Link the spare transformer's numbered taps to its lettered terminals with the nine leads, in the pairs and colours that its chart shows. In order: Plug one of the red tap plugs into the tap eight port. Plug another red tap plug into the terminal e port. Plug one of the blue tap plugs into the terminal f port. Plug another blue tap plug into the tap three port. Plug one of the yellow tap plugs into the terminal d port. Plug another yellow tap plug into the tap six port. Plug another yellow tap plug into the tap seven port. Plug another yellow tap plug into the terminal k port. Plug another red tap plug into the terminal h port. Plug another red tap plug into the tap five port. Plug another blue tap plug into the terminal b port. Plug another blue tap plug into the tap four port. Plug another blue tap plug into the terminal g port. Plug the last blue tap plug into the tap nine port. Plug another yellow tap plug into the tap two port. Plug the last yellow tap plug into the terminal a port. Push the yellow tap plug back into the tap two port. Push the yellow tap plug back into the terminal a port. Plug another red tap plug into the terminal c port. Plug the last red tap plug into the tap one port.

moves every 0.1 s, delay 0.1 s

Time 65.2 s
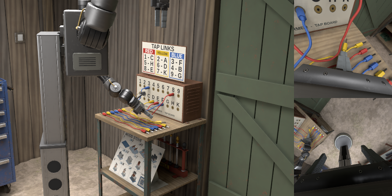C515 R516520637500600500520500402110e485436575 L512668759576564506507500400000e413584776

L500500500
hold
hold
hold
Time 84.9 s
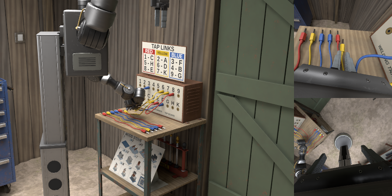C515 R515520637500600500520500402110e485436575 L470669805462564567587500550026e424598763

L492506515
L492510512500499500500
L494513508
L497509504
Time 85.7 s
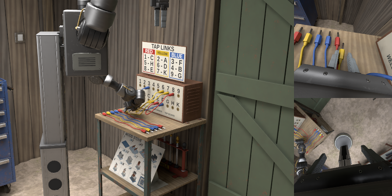C515 R515520637500600500520500402110e485436575 L468674813458564564583500555026e428600761

hold
L499501499
L498501498
L498504499
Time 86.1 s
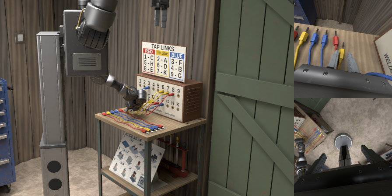C515 R515520637500600500520500402110e485436575 L470674813458564564583500555026e429600761

L499506500
hold
L500504500500500499474
hold
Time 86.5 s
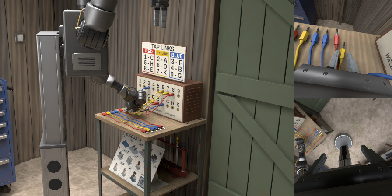C515 R515520636500600500520500402110e485436575 L469675813457564564583500555026e429600760

hold
hold
hold
hold
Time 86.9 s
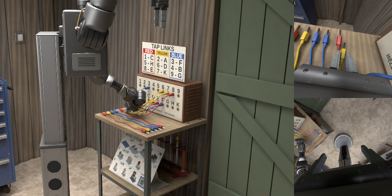C515 R515520636500600500520500402110e485436575 L469675813457564564583500556017e429600760

L501502501
L501492501499501499500
L499479499499502499500
L488470491500506500500
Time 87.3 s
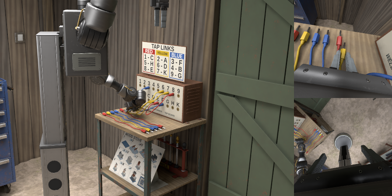C515 R515520637500600500520500402110e485436575 L469673813458565564584500555017e425599762

L477467480501511500500
L475467470501518500500
L483465465500522501500
L501465465500525501500
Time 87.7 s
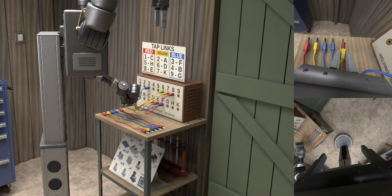C515 R515520637500600500520500402110e485436575 L462659804472564571593499538017e407587773

L521465469500527501500
L532465471499527501500
L537465471499527501500
L538469469500526500500
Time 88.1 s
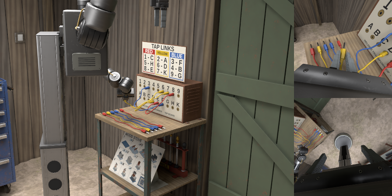C515 R516520637500600500520500402110e485436575 L470645791499565576600500501017e411573784

L540474467500526499500
L543482465500524500500e529494506
L545490465500522500500
L546497464500519500500
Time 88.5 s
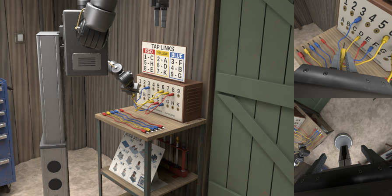C515 R515520637500600500520500402110e485436575 L486636778525564572594500467017e423570787

L546502463499518500500
L546504463499517500500
L545504464500517500500
L545505463500517500500
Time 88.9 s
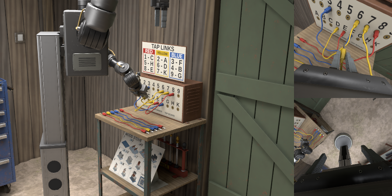C515 R516520637500600500520500402110e485436575 L505636763543564564583500444017e438575782

L544507464500516500500
L544511471499515500500
L543516481499512500500
L538521498499508501500
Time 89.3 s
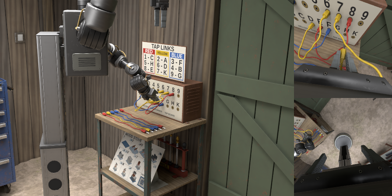C515 R515520637500600500520500402110e485436575 L523640750556564553569500427017e461570777

L531525511500504501500
L525526520
L522526521
L519523519
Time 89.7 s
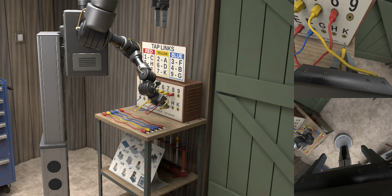C515 R516520637500600500520500402110e485436575 L536650754558564550565500424017e480559771

L517519515
L510511509
hold
hold
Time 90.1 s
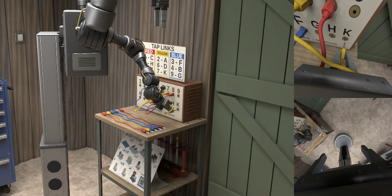C515 R516520637500600500520500402110e485436575 L542657759558564550565500424017e483559768

hold
L499500500
hold
L500500501
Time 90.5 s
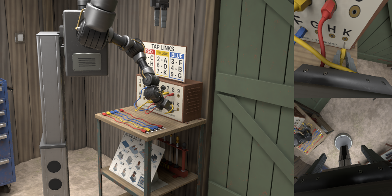C515 R515520637500600500520500402110e485436575 L542657759558564550565500424017e483559768

L502499503
L504497505501499499500
L506497506
L508499507
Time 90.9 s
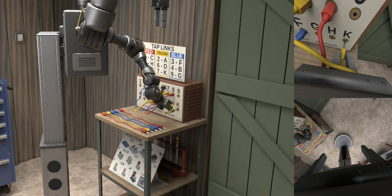C515 R515520637500600500520500402110e485436575 L543656761558563551566500425017e483559768

L511500509
L513500511
L513499512
L514499513501500499500
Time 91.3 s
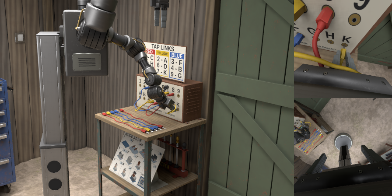C515 R515520636500600500520500402110e485436575 L547656764558564550565500424017e484558768

L516499515501500498500
L517499516
L516500515
L511500511502500498500
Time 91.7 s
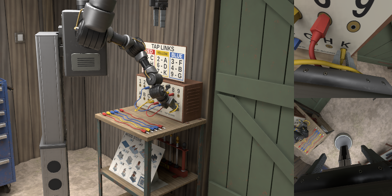C515 R514520636500600500520500402110e485436575 L550656766558564550565500424017e485558767

hold
hold
L511500511
L513500512
L513500513
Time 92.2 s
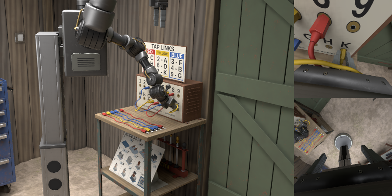C515 R514520636500600500520500402110e485436575 L550656766559563550565500424017e485558767

L511500511
L505500506500499499500
L499500500500499500510
L498500499500500500509
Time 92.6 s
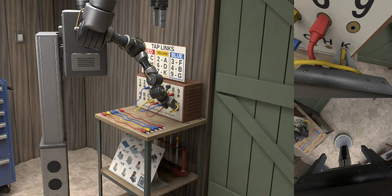C515 R515520636500600500520500402110e485436575 L550656767558563551565500424017e484558767

hold
hold
L498498498
L491492492
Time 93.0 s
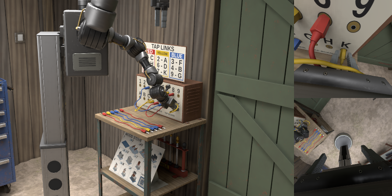C515 R515520637500600500520500402110e485436575 L550655766559563551565500424026e484558768

L483483486499500500500
L476475479
L472470476
L473471476
